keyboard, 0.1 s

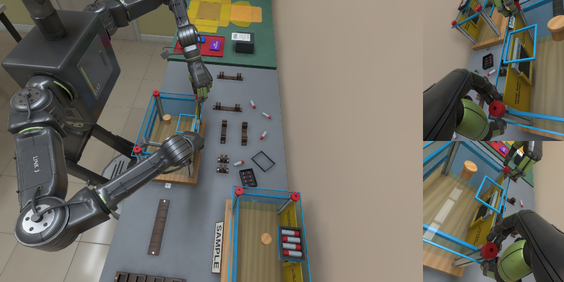R -64 680 393, 1 100 -1, 23 1 97, 31, tips 15 24 124, 24 69 125, 6 70 126, -10 39 63, -22 40 58. L -38 679 674, -1 100 1, -49 -1 87, 32, tips 15 -24 124, 24 -70 125, 7 -70 125, -10 -40 66, -21 -39 59. Base. Camera 892, 2 83 55, 100 -3 0

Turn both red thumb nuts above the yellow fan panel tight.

R> d1 r1 q10 L> q9
